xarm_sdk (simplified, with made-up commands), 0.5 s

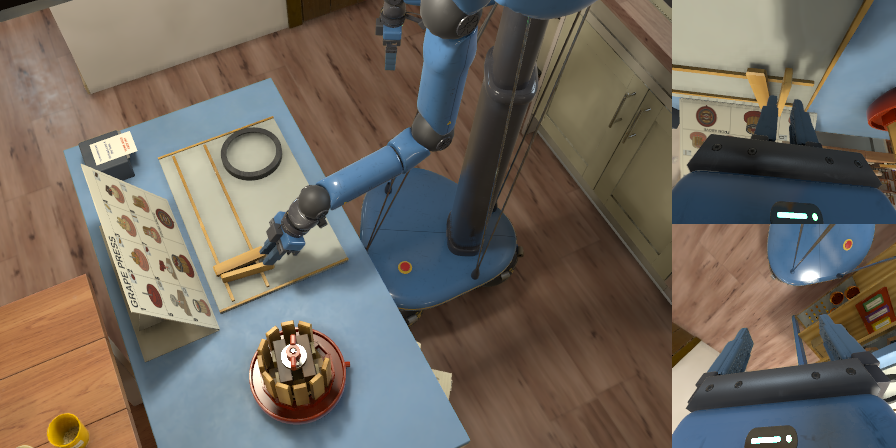R 176 -215 909, 0 0 -100, 0 100 0, 94. L 455 435 861, 53 22 -82, -38 93 0, 21. Base. Camera 207 1213 2355, 5 -51 -86, -100 -7 -2
right.set_servo_cartesian([176.0, -215.1, 909.1, 180.0, 0.0, 180.0])
right.set_gripper_position(850)
left.set_servo_cartesian([455.5, 435.4, 861.1, -179.8, 35.0, -157.6])
left.set_gripper_position(190)
base.move(0.0, 0.0, 0.0)

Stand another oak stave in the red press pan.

right.set_servo_cartesian([176.2, -214.9, 909.0, 180.0, 0.0, 180.0])
left.set_servo_cartesian([455.5, 435.4, 834.7, -179.8, 35.0, -157.6])
